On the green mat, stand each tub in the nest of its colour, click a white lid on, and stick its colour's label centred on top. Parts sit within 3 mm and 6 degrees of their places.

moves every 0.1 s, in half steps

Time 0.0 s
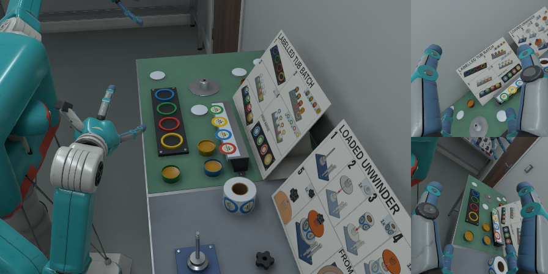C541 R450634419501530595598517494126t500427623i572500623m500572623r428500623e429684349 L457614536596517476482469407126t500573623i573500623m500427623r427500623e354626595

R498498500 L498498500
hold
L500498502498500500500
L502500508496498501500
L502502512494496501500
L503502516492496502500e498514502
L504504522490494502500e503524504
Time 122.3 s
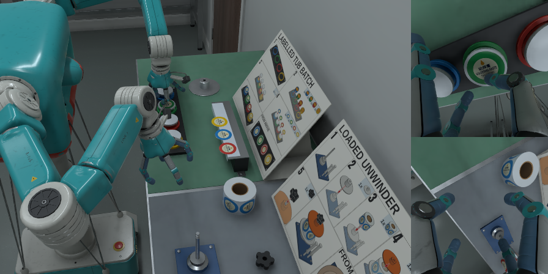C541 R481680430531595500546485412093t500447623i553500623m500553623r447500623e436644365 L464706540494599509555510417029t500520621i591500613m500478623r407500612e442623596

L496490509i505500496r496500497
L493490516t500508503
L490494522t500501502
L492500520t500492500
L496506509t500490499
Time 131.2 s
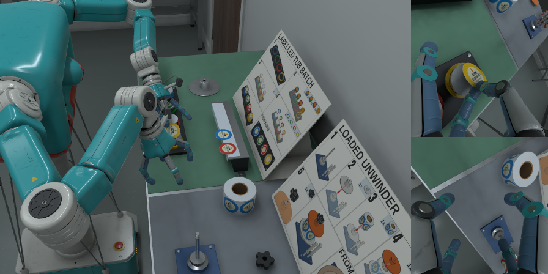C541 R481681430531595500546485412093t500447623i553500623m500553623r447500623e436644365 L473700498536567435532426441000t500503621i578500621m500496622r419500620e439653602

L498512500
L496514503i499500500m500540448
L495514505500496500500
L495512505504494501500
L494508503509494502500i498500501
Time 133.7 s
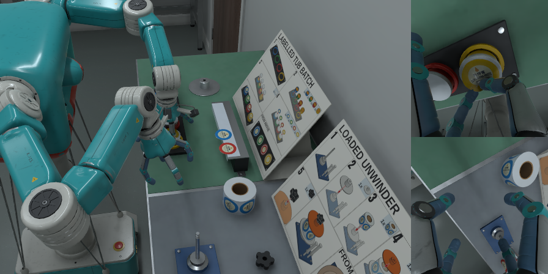C541 R481681430531595500546485412093t500447623i553500623m500553623r447500623e436644365 L472706497494599509553510416008t500510619i593500611m500488621r405500610e448639558

L493498507t500522506m500484502
L495500505t500518504m500495501
L498496509t500514504m500502501r499500499
L496490513
L494492522t500507503
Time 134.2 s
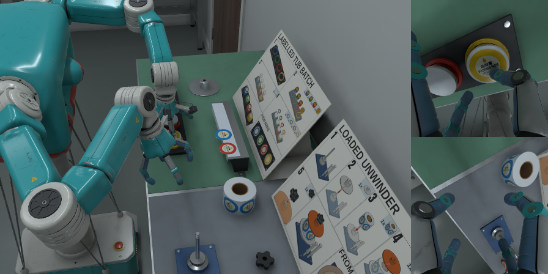C541 R481681430531595500546485412093t500447623i553500623m500553623r447500623e436644365 L471705500494599509553510416039t500530624i596500609m500478623r404500609e448638561

L492498524t500501502
L495506515t500493500
L497510505t500490499
Lt500488498
L497510505t500489497
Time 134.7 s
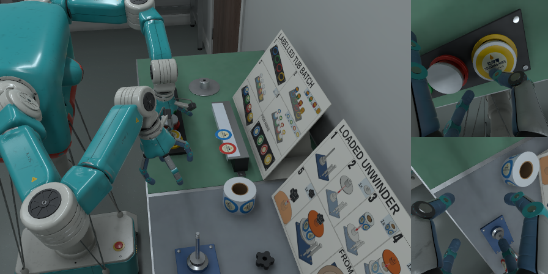C541 R481681430531595500546485412093t500447623i553500623m500553623r447500623e436644365 L470705503495600508553509416033t500526625i596500609m500479623r404500608e448638565

Lt500491498
Lt500494498
L498500500t500495500m500505500
L500484500497500496500
L508466500490500492500t500502501m500502500
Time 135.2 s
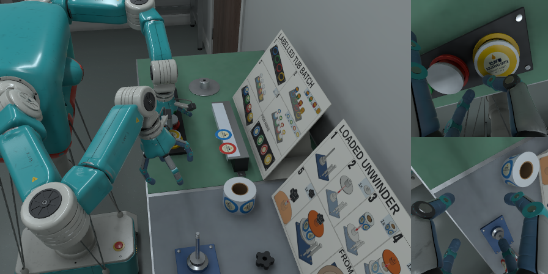C541 R481681430531595500546485412093t500447623i553500623m500553623r447500623e436644365 L470705503495600508553509416020t500515623i596500609m500482624r404500608e448637565

L526458499476500482500t500493497i498500502m500513494r501500501
L545464500463502475500t500484491i495500504m500523486r502500502
L553478500457502469500t500497499i499500500m500506498r500500501
L553486500455502468500t500496498i499500501m500508496r502500502
L551492498455502468500t500508505i504500497m500489507r499500499
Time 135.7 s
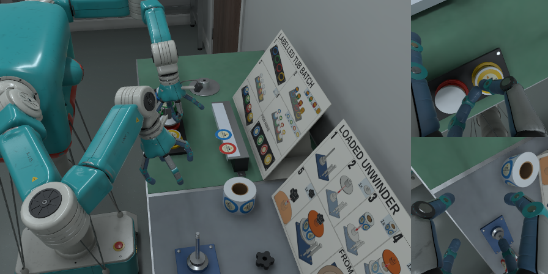C541 R481681430531595500546485412093t500447623i553500623m500553623r447500623e436644365 L482697502518595476549470418000t500508620i594500611m500495618r405500609e447637582

L551494498455502468500m500490505r499500499
L553496498455502468500
L553498498455502468500t500503501
L555500500457502469500
L557504499460502471500
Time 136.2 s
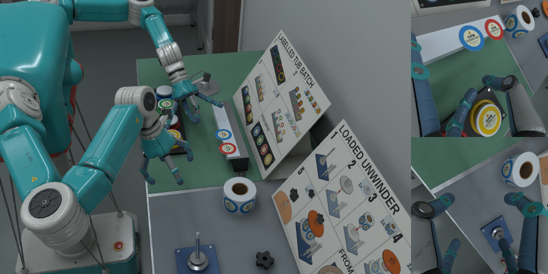C541 R481680430531595500546485412093t500447623i553500623m500553623r447500623e436644365 L497697501542568441531427439016t500515623i597500608m500486623r404500609e442651596

L549508499467502476500
L532512498476500482500
L516508499488500490500
L504502501495500497500
L500496500
